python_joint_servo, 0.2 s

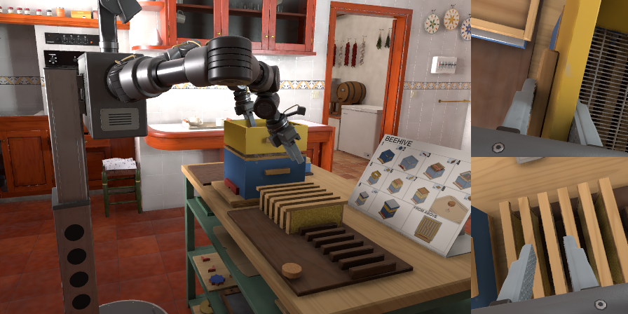R joints 113 68 -119 117 -60 -22 -39, 544 -458 215, 54 -7 -84, -12 -99 0, 31. L joints 110 -9 -110 74 -68 6 -13, 611 -55 252, 34 -5 -94, -13 -99 1, 31. Torso joints 825. Base. Camera -128 -1323 470, 45 86 -23, 89 -46 1
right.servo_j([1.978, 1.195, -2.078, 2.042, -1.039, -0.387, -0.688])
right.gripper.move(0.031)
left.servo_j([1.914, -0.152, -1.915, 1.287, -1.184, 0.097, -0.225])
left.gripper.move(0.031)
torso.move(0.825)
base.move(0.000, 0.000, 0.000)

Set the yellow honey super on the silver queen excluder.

right.servo_j([1.979, 1.195, -2.078, 2.045, -1.041, -0.389, -0.685])
left.servo_j([1.897, -0.142, -1.914, 1.299, -1.167, 0.080, -0.218])
left.gripper.move(0.000)
